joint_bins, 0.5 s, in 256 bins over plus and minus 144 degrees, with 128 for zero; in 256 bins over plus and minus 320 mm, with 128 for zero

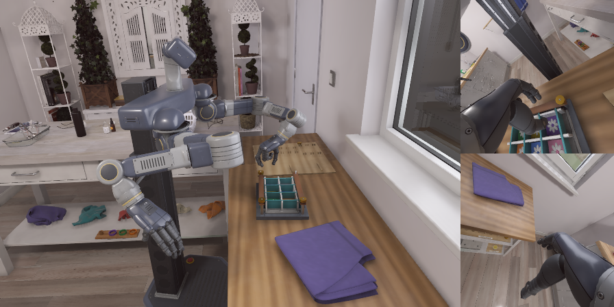R joints 45 101 90 111 -76 -114 -135, 140 -526 202, 0 0 -100, 96 -27 0, 96, tips 15 -12 123, 21 106 124, 4 106 125, -13 107 122, -28 104 102. L joints 31 85 -88 81 123 -104 -105, 384 110 152, -5 -1 -100, 94 33 -5, 41, tips 15 -19 125, 23 -75 126, 6 -74 125, -10 -40 66, -22 -40 59. Torso joints 532. Base. Camera 474 -1163 755, -18 90 -40, 98 18 -5

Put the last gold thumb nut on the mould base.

128 128 128 128 128 128 128 255 128 128 128 128 128 128 128 128 128 128 128 128 128 128 128 139 127 129 129 128 131 133 108 128 128 128 128 128 128 128 128 128 128 128 128 128 128 128 129 128 128 128
